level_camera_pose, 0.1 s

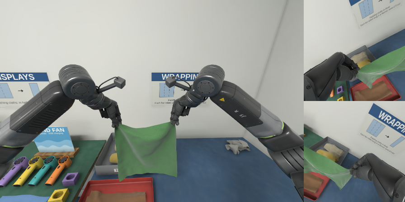R 98 228 402, -21 98 -2, -7 0 100, 0, tips 18 48 124, 24 55 127, 5 39 119, -10 42 56, -22 42 51. L -143 228 387, 21 98 2, 6 1 -100, 0, tips 17 -49 122, 26 -53 126, 5 -36 118, -10 -43 56, -22 -42 51. Base. Head -3 16. Camera 1431, 0 31 95, 100 0 0
R524557351479598498493500600000t500500500i500500500m500500500r500500500l500500500 L464557347521598502506501400000t500500500i500500500m500500500r500500500l500500500 B500500500 E500500

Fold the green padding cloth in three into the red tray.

Rt502539477i494476489m499493495 Lt504469481i492523489m499505497l501500500 B497553501
